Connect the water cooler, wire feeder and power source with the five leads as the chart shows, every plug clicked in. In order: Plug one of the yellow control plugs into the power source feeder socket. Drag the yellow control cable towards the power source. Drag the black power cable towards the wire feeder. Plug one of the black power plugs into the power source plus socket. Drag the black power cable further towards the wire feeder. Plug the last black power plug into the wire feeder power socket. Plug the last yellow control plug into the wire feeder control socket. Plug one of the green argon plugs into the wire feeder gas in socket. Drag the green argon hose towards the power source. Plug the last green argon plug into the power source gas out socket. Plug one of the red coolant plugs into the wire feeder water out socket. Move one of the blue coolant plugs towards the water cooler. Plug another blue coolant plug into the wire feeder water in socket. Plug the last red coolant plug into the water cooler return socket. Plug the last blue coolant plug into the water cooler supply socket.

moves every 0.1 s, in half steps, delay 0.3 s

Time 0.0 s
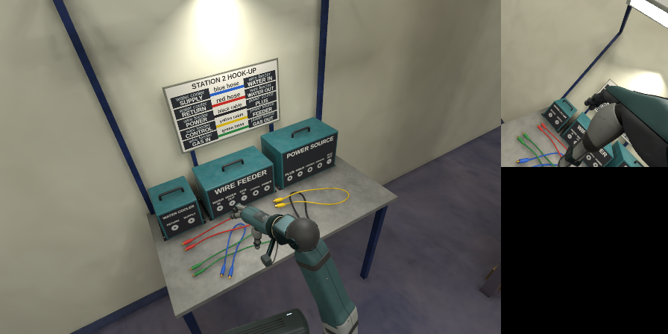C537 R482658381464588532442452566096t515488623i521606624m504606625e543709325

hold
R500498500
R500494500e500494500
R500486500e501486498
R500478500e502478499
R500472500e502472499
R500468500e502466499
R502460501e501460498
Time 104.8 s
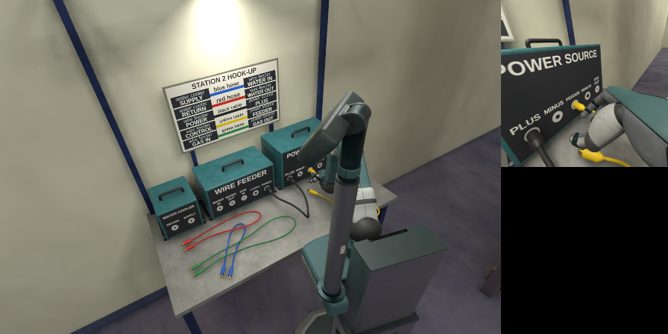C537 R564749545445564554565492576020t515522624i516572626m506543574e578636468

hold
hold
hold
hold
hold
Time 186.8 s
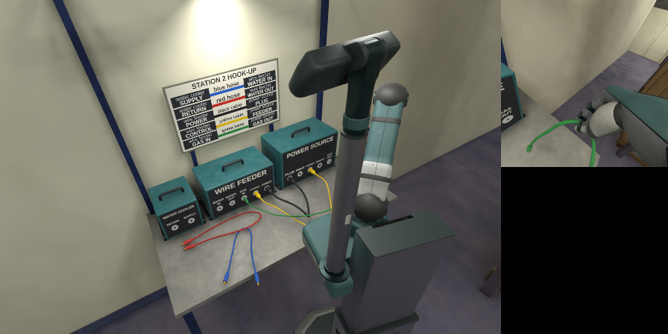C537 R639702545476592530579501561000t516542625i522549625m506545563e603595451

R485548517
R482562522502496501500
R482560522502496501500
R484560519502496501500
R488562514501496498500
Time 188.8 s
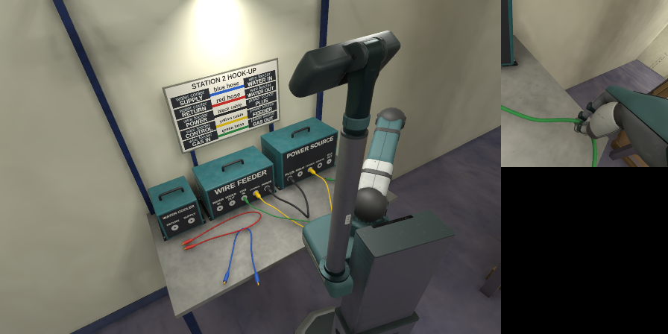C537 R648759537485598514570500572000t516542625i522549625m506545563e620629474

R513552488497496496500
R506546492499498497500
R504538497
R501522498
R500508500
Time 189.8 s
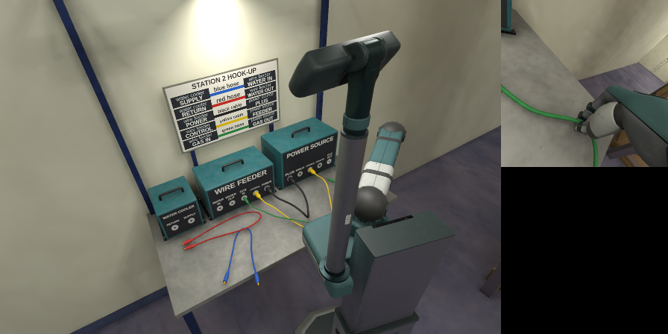C537 R651777534489599511568500574000t515542624i522549625m506545563e624644476

Rt500486500i494516500m500499510
Rt501484500i496519500m500500509
hold
Rt500495500i499506500
hold
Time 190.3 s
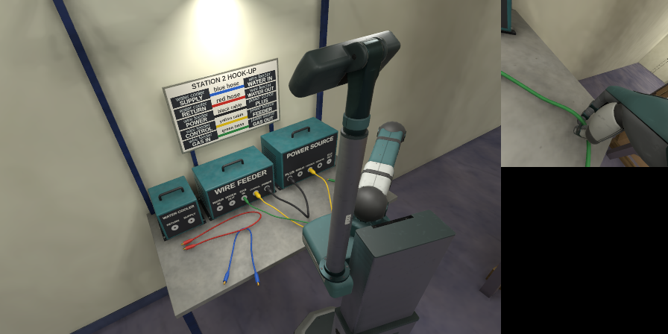C537 R651777534489599511568500574007t515531624i516562625m507544572e624644476

hold
hold
hold
hold
R500496500
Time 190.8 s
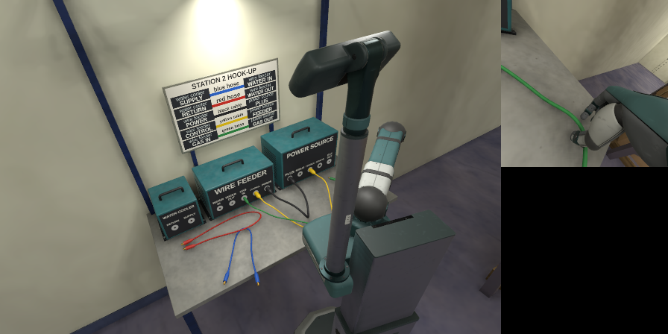C537 R651777534489599511568500574016t515525624i515568625m507544574e624644476

R500474500
R496452503
R478446513505504503500
R456456525512506508500t500501500
R438472538517510511500
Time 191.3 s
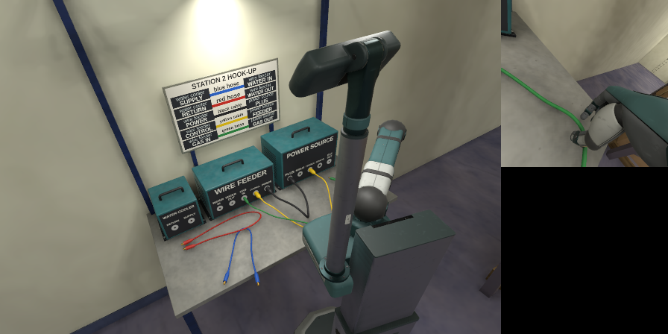C537 R651772534489599511568500574016t515525624i515568625m507544574e623639476

R427482546522510514500
R422488548523510516500
R419490549522510518500
R419490549521510520500
R419490549521508520500
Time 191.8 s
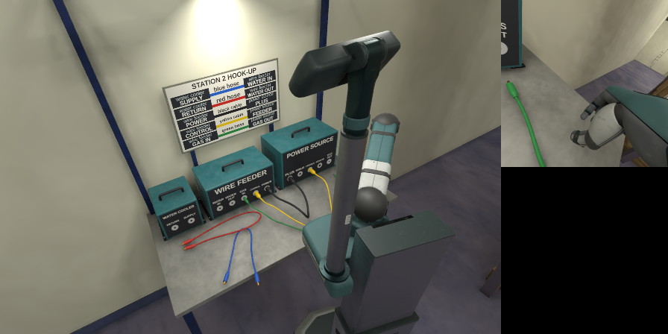C537 R636764544480594527573496568015t515526624i515568625m507544574e615635478

R419490549521508520500
R423494546520508522500
R435512539517506520500
R451528529512504515500
R471524517507502508500
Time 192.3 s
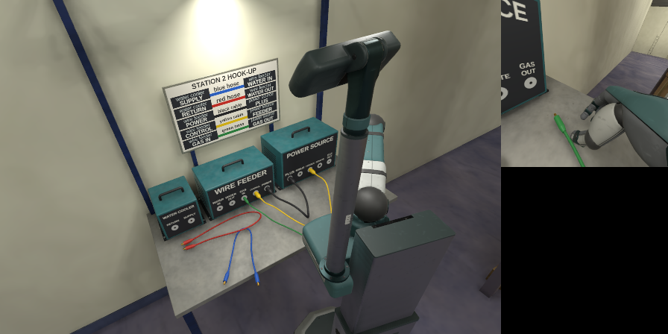C537 R615761556466582546579498561015t515526624i515568625m507544574e604638484

R490510506
R497500501502500501500
hold
R503494499t500499500
R515466488500502500500
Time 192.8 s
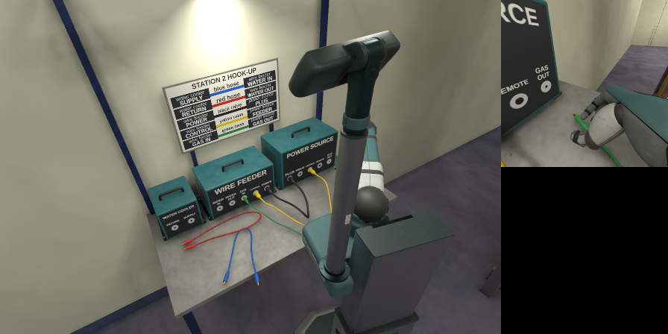C537 R608765561462577551580500560015t515526624i515568625m507544574e600644486

R532438473500506500500
R553444453500512500500
R575468437498516499500
R586488429496518498500
R588492428498520499500
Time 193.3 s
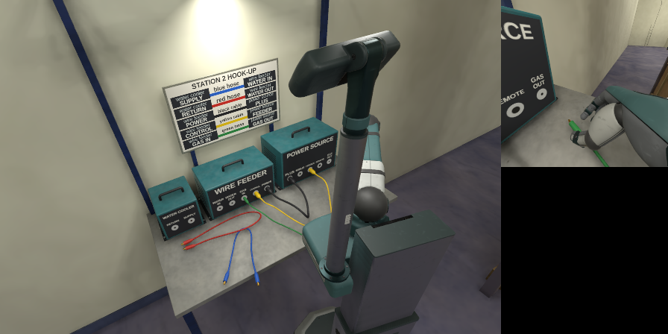C537 R614756556464577553583500556016t515525624i515568625m507544574e603634482

R587492426498520499500
R587492426498520499500
R589494426498522499500
R590494425498522499500
R590494425496522498500
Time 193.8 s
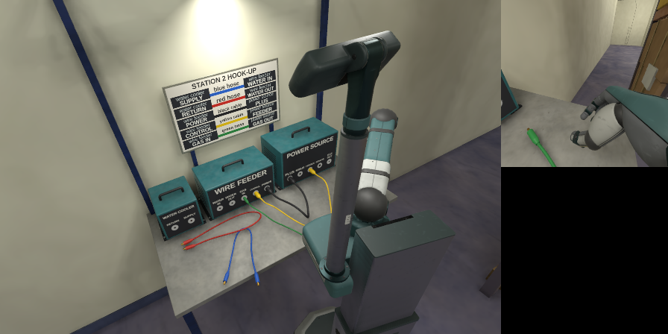C537 R637753537475578557591500541016t515525624i515568625m507544574e616628475

R590494425496522498500
R590494425498522499500
R590492425498524499500
R590492425497524501500
R590494425496522500500
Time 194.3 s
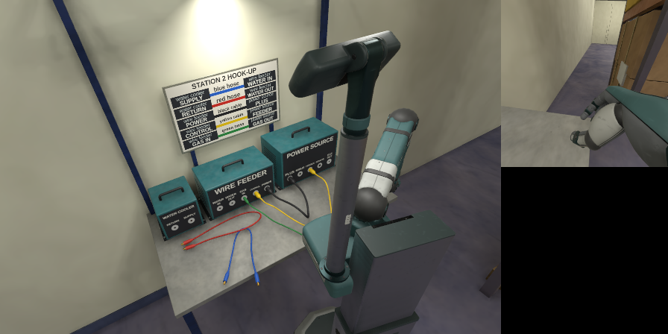C537 R660751519487579560598500522016t515525624i515568625m507544574e629625465

R591494423496522498500
R589492422498522499500
R588492424498522499500
R591492423498522499500
R591492423497522501500
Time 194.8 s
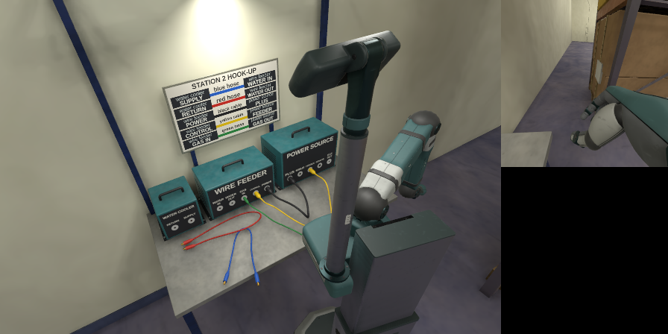C537 R683750500499580559600500502016t515525624i515568625m507544574e640623453

R584494428497520501500
R554496451498512499500
hold
hold
hold
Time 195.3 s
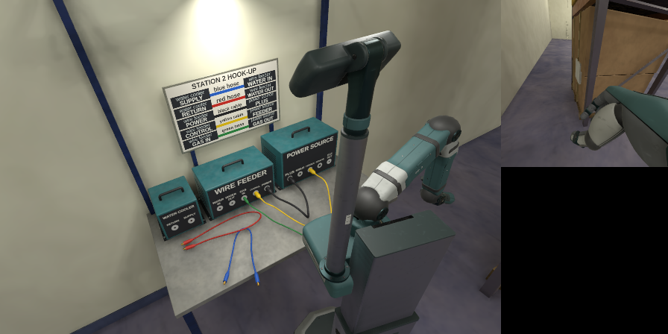C537 R704748484508581558599501485016t515525624i515568625m507544574e647623442

hold
R501500498
R503500499
hold
hold
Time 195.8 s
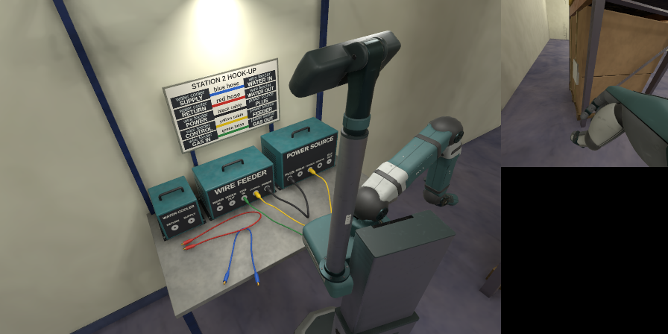C537 R704748483509581557599500485016t515525624i515568625m507544574e648623441

hold
B500500501
B500500506
B500500513
B500500521
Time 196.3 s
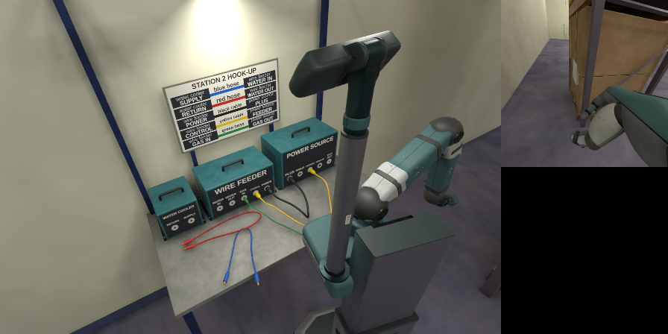C537 R705748483509582557599500485016t515525624i515568625m507544574e648623441

B500500528
B500500536
R497500501 B500500542
B500500548
B500500553
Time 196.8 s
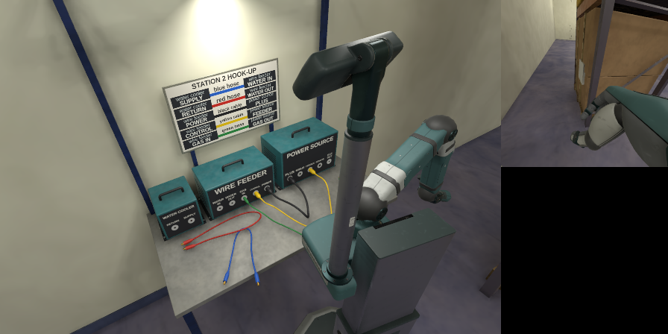C537 R697748492504582558600500493016t515525624i515568625m507544574e643623446

B500500559
B500500565
B500500570
R499500501 B500500574
B500500577
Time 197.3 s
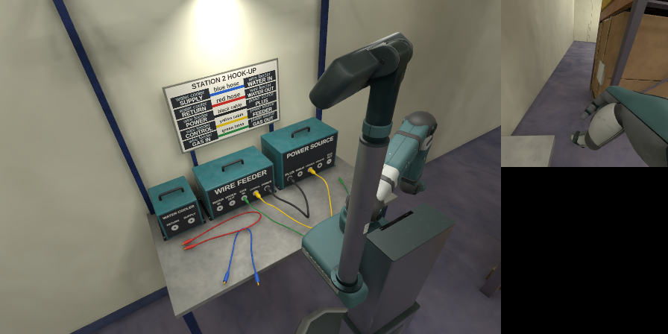C537 R674748512493581558599500513016t515525624i515568625m507544574e631623457

B500500581
B500500583
B500500586
B500500587
B500500589
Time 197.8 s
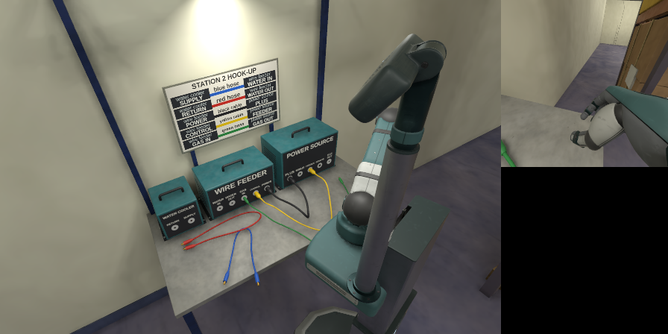C537 R636748533477581553592500540016t515525624i515568625m507544574e611623467

B500500589
B500500589
B500500588
B500500586
B500500584
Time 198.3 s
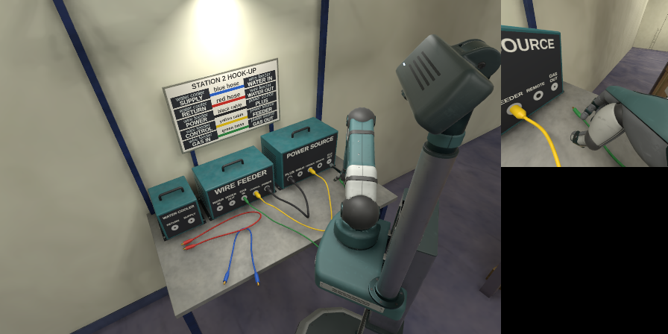C537 R589748541461581543574500567016t515525624i515568625m507544574e585623471

B500500582
B500500578
B500500575
B500500570
B500500566
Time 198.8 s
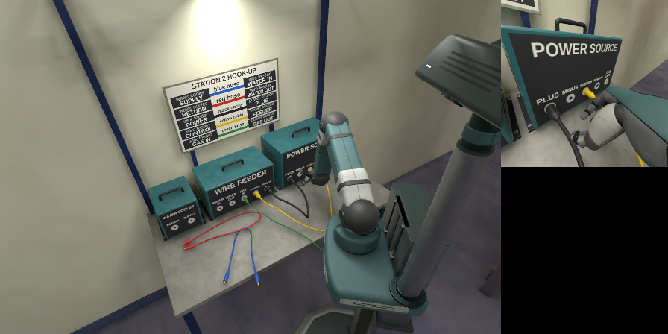C537 R544748536450581530551500586016t515525624i515568625m507544574e561623468

B500500560
R500498500 B500500555
B500500549
B500500543
R500500500 B500500536
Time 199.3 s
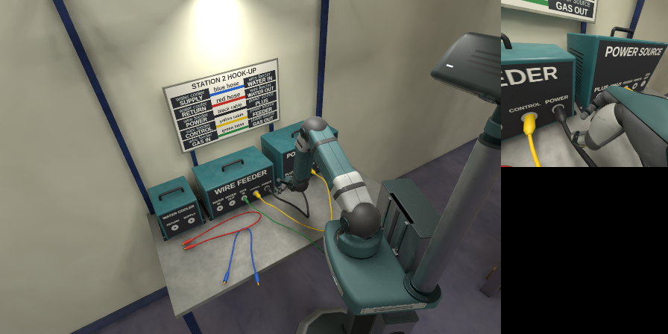C537 R512748522445581517530500595016t515525624i515568625m507544574e544623460

B500500529
R502500501 B500500522
B500500515
R502500501 B500500508
B501500499
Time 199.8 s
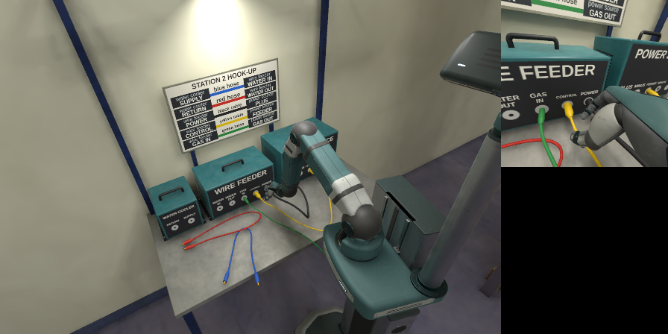C537 R496748512443581510518500598016t515525624i515568625m507544574e536623454

B505500489
B510500478
B516500467
R499500502 B521499456
B526499446
